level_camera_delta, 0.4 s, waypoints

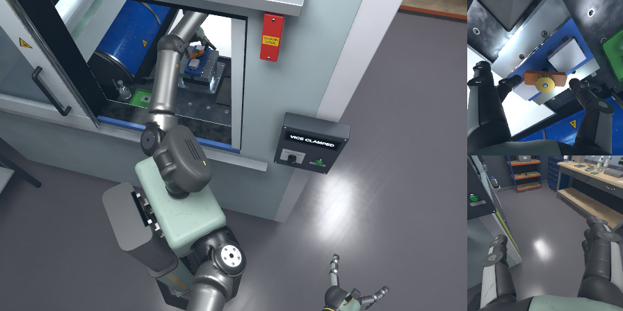R 365 985 120, 65 35 67, 74 -9 -67, 126, tips 0 -75 145, 23 74 147, 0 74 147, -23 74 147. L -181 1158 1198, 0 100 -1, -87 -1 -50, 81, tips 0 51 145, 23 -90 140, 0 -48 146, -23 -84 142. Base. Camera 1349, 0 88 47, 100 0 0

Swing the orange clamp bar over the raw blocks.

R500500500500500500500i500500500m500500500r500500500 L500492500500500500505t500502500i500488491m500497500r500482487 B500500500
